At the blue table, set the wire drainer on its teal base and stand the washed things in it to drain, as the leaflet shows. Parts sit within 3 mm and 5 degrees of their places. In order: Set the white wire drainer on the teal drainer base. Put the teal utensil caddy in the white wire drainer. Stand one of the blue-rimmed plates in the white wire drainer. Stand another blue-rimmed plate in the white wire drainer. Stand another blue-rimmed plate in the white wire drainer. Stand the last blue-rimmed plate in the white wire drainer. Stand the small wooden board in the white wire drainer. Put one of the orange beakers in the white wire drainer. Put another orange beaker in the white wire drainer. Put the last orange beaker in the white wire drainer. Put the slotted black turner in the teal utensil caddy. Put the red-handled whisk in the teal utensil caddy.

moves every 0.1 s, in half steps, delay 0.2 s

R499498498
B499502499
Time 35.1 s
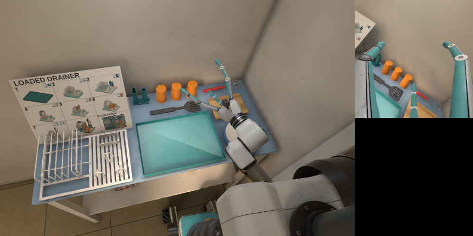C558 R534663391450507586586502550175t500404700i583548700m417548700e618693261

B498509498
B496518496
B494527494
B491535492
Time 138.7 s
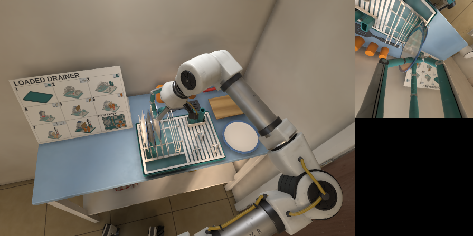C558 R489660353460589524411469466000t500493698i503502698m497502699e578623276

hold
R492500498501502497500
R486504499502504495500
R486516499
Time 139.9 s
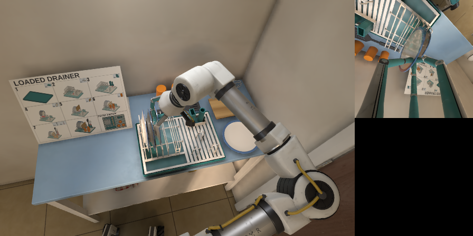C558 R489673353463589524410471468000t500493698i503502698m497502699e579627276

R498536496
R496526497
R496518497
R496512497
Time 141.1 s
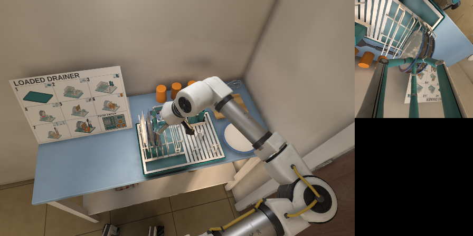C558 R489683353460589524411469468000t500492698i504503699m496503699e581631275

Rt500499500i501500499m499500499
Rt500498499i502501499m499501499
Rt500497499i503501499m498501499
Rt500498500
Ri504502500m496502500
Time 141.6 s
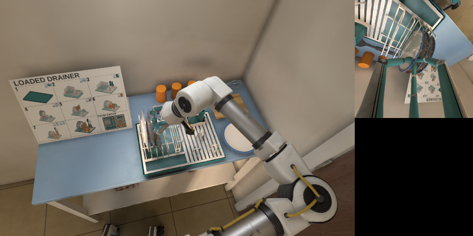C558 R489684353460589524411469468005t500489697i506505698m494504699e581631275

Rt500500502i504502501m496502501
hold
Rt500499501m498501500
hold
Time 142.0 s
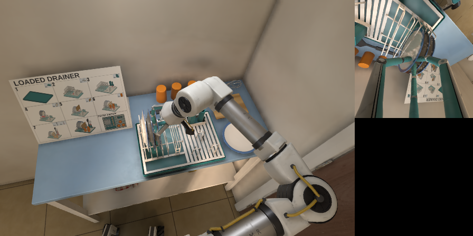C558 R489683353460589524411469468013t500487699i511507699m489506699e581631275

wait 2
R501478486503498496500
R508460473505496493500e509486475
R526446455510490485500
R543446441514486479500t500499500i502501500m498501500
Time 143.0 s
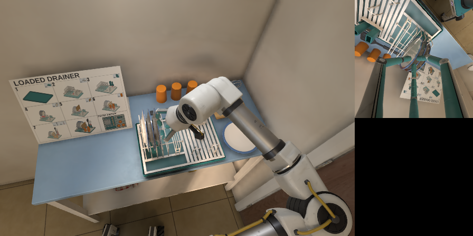C558 R500674342471591531411487455018t500485699i513508699m486508699e585630262

R617530439525474462500
R618540446526474459500
R618548453526474459500
R618554457526474459500
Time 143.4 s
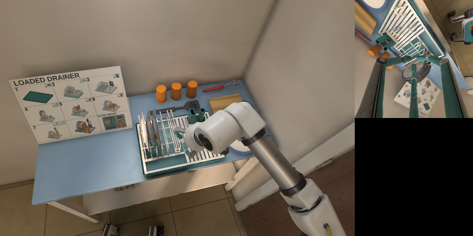C558 R521678332486590542419514442018t500485699i513508699m486508699e591641242

R617560464526474459500e483590341
R617564469527474461500e466590339
R614570475527474461500e453586344
R615574481527474461500e441576348
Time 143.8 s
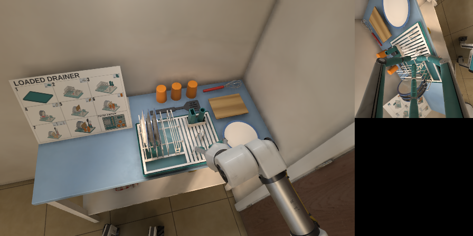C558 R543688327498584555435541436018t500485699i513508699m486508699e589655216

R612580488526474459500e435568367
R612582497526474459500e435558383
R606588507526474459500e441548407
R603592518528474460500e451534429
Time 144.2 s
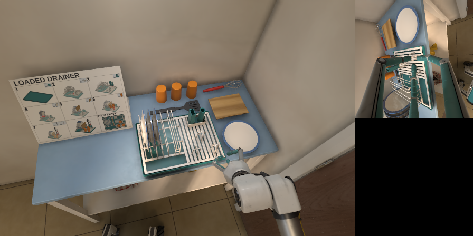C558 R562701326506574567457563435018t500485699i513508699m486508699e580666194

R591596530527474461500e468528458
R579596542526476463500e487520489
R555584548521480471500e504516516
R534564546514488479500e514508526
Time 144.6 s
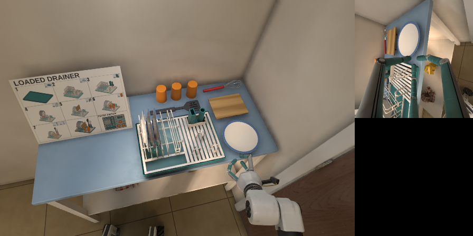C558 R579716332510561579482579441018t500485699i513508699m486508699e574671185

R514536531510494488500e513502525
R504516516e508500514
Re504498507
R496498502500500500500
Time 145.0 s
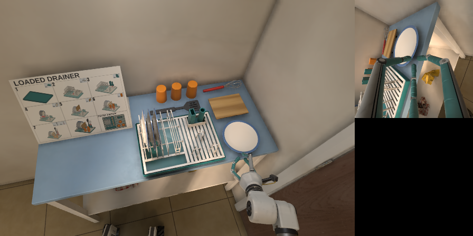C558 R584724338511555583493584446018t500485699i513508699m486508699e575673189

hold
hold
hold
hold
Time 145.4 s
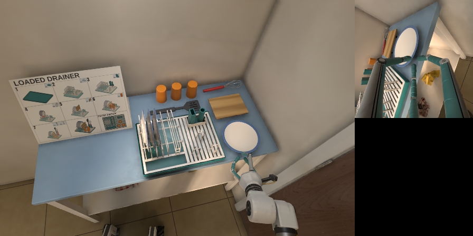C558 R584724338511555583493584446018t500485699i513508699m486508699e576673189

hold
hold
R496496502
hold
hold
R496498500
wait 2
R497502504
R498508505
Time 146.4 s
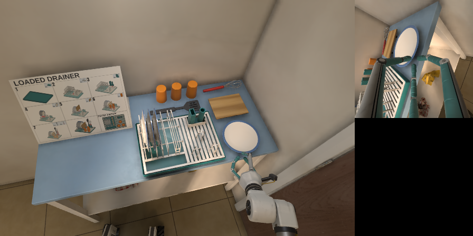C558 R584724339511555583493584446018t500485699i513508699m486508699e576673190

R499512512
R500510516
R501506522
R501502527
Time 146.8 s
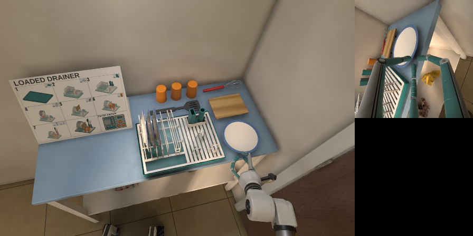C558 R584726340511555583493584446018t500485699i513508699m486508699e577673191

R502498529e513504529
R500498525e512502527
R498498517
R498498508i500500501m500500501
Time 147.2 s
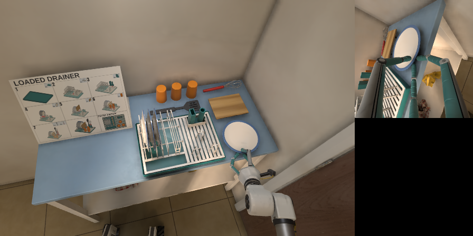C558 R584727345510555583493584446018t500485699i513508699m486508699e579674196

hold
hold
hold
Rt500502500i497499500m503499500
Rt500504500i495498500m505498500
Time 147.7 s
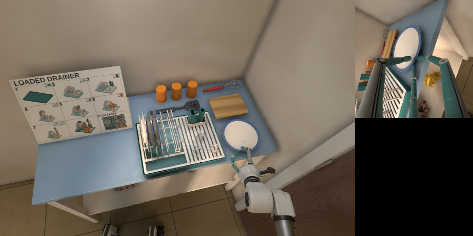C558 R585727346511555583493584446018t500485699i513507700m486507700e579673197

Ri495497500m505497500
Rt500504501i495497500m505497500
Rt500504500i495497499m505497499
Rt500505500i495497500m505497500
Rt500501499i499499499m505497499
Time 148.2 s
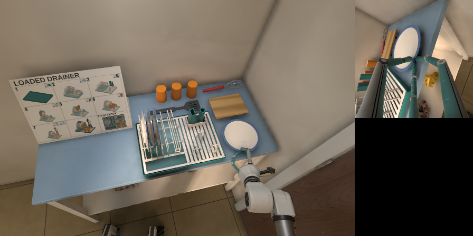C558 R585727346511555583493584446007t500490700i508505700m492505700e579674197

Rt500508497i492494496m508494496
Rt500519491i477486487m523486487
Rt500531486i464478478m535479478
R496494497t500532485i462477476m537477476
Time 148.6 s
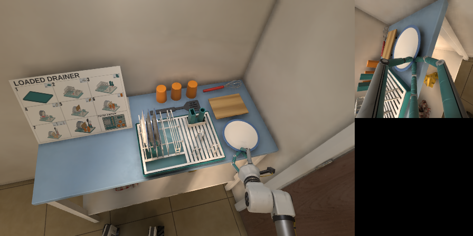C558 R585727346511555583493584446002t500491699i505504699m496504699e579674197

R496482497
R495462498497502504500
R494428501490508512500
R488398504485514519500e516480525
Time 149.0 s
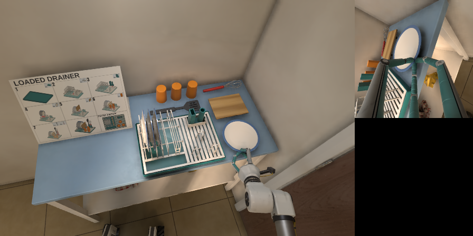C558 R585726346510555583493584446000t500494698i504504698m497504699e579673197

R478374505480520527500e524472541
R467364506479524532500e530466556
R451362506477526533500e536452576
R438364508476526536500e537446587
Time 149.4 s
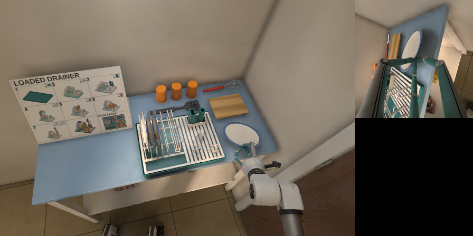C558 R583710346510563577479577440000t500494698i504503698m497504698e583669203

R425372508476526536500e535432599
R415380511476526536500e532426601
R405390513475526534500e526420608
R398396514475526534500
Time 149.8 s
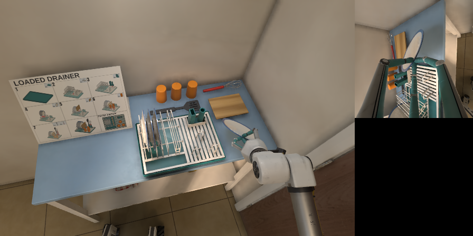C558 R573689347507575566455561435000t500494698i504503698m497503698e589658218

R391404513475526534500
R387410513476526536500
R382418513476526536500
R380424512476526536500
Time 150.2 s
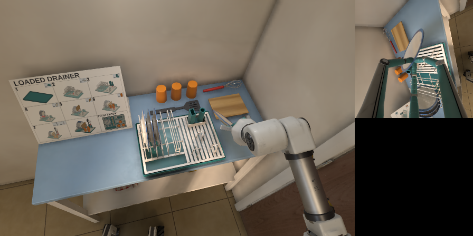C558 R556673349500584554434541436000t500494698i504503698m497503698e591643238

R378430513476524536500e480424586
R376434514476524536500e475424579
R375440513476526536500e472432574
R373446513476526536500
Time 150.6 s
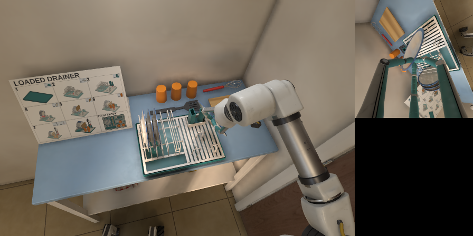C558 R535662350489590542419517443000t500494698i504503698m497503698e587629254

R372458514476526536500
R372468514478524535500
R386486511480520531500
R404504508485518526500
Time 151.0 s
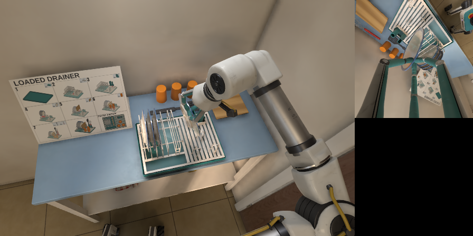C558 R513654352476592531411492456000t500494698i503503698m497503698e581619267

R436524503490512519500e493504517
R460534501495508512500
R481528499497504506500
hold
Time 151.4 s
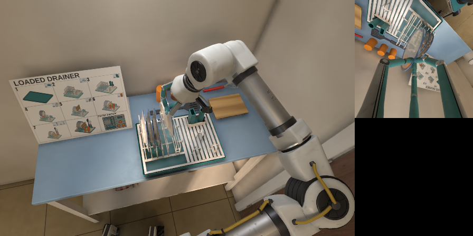C558 R497655353466591525409476466000t500494698i503503698m497503698e578618273

hold
hold
hold
hold
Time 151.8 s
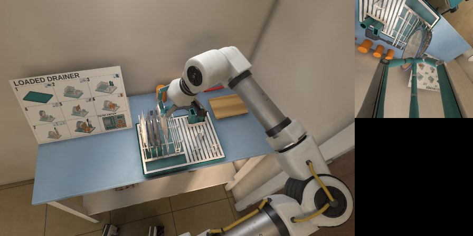C558 R496658353465590525409474467000t500494698i503503698m497503698e578618273

hold
R498498496
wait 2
R492498498502502499500
R488500499502504499500
R485502501501506497500
R485504501501506497500
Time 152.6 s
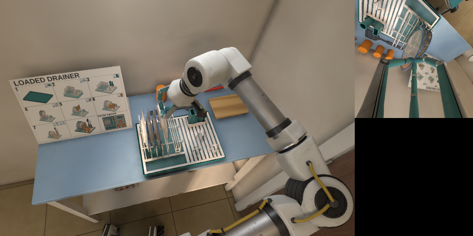C558 R496659353465590525409474468000t500494698i503503698m497503698e578618273

R489514501
R493524499
R502538499
R506548499
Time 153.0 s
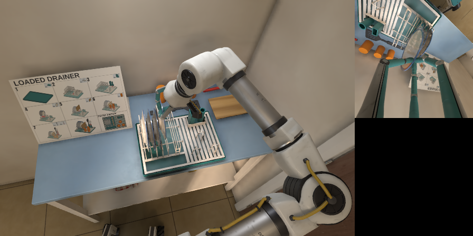C558 R494661354467591526408475470000t500494698i503503698m497503698e578618274

R506552499501500502500
R506552499499500503500
R502552499500500504500
R501550497498500505500
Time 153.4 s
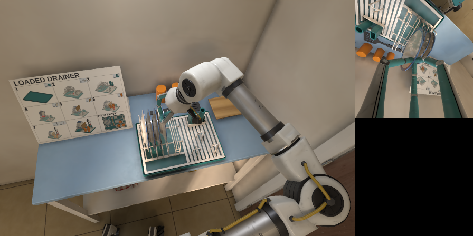C558 R495670354466590526408474471000t500494698i503503698m497503698e580622273

R498544496500500504500
R498536496
R496526497
R496518497e503504494
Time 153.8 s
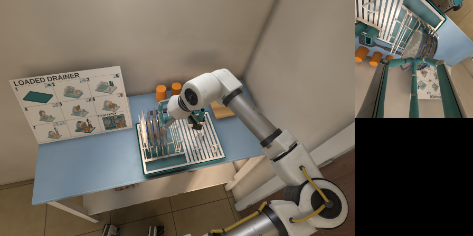C558 R495678354464590526409472471000t500494698i503503698m497503698e581626271

R496512497
R497508499
hold
R499502498
